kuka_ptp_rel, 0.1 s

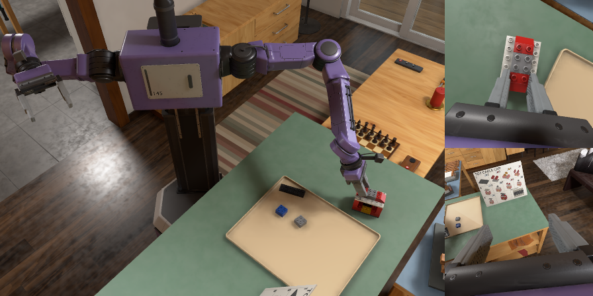R joints 144 100 85 130 87 84 -22, 408 -298 1307, 73 48 -48, 58 -81 7, 94. L joints 78 99 78 99 39 68 62, 400 653 877, 20 43 -88, 91 -42 0, 30. Torso joints 782. Camera 1225 213 2033, -67 -4 -74, 0 100 -5

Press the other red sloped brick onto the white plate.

R: PTP_REL {A1 0.06, A2 0.38, A3 0.10, A4 0.06, A5 0.08, A6 0.21, A7 -0.31}
L: PTP_REL {A1 0.10, A2 0.34, A3 0.09, A4 0.56, A5 -0.30, A6 0.18, A7 0.22}
L: GRIP(45.3)
